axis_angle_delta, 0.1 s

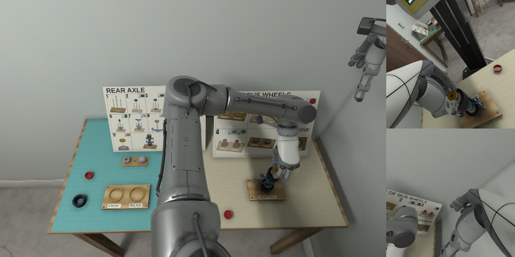R 606 47 554, 0 0 -100, 100 0 0, 104, tips 9 -10 133, 25 112 135, 7 113 135, -11 113 131. L 534 109 173, 1 -1 -100, 88 48 0, 18, tips 16 -35 134, 26 -69 135, 6 -68 135, -11 -46 60. Base. Camera 80 224 908, 55 25 -80, 40 -92 -1

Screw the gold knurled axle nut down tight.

right position: 0.0 0.0 0.0
left position: 0.0 -0.2 0.1; rotation: 0.02 0.00 -1.00 28.5; gripper: 0.3; thumb: 0.0 -1.3 -0.4; index: -0.1 0.9 -0.2; middle: 0.0 0.6 -0.2; ring: 0.0 0.1 0.0
base: 0.0 0.0 0.0
